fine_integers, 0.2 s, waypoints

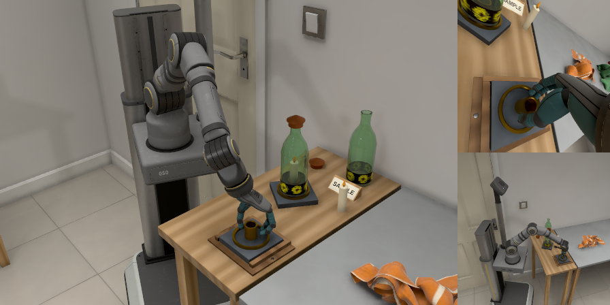R 536 111 55, -9 -20 -98, 38 90 -22, 39, tips 13 13 105, 20 65 106, 6 66 106. Base. Camera 1392 -170 774, -84 23 -50, 28 96 -4
53569,11103,5461,-6200,-30160,3301,3947,1255,1337,10458,1959,6522,10575,558,6566,10578,0,0,0

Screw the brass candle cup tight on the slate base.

53370,11003,5412,3637,-31245,3306,3949,1241,1351,10458,1965,6538,10589,555,6572,10574,9,-2,-1
